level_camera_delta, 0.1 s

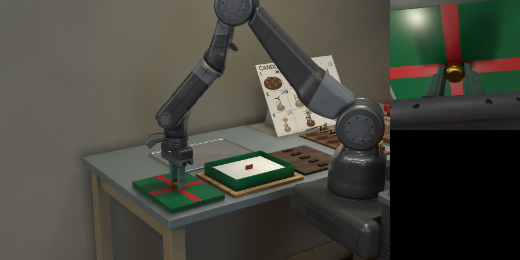R -57 653 1614, 0 100 0, -54 0 84, 29. Base. Camera 685, 0 29 96, 100 1 0

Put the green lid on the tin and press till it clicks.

R500474500500500500472 B500500500
